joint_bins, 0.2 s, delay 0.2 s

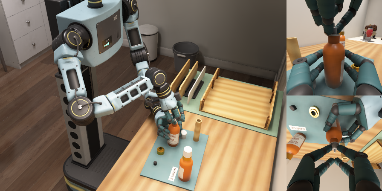R joints 41 41 -52 114 -140 84 132, 512 -139 155, 45 12 -89, -24 97 1, 10, tips 18 -12 130, 19 14 131, -19 7 130, -19 -7 130. L joints 13 2 -55 68 -138 -18 -118, 497 -144 73, 74 -67 0, -67 -74 0, 41, tips 19 28 130, 19 -30 131, -19 -30 131, -19 28 131. Torso joints 697. Base. Camera 770 -1023 953, -35 72 -60, 90 43 0

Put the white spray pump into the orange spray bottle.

128 128 128 129 128 128 128 123 128 126 128 128 131 128 128 131 129 128 125 129 128 128 128 128 128 128 128 61 128 128 128 128 128 128 128 128 128 128 128 128 128 128 128 128
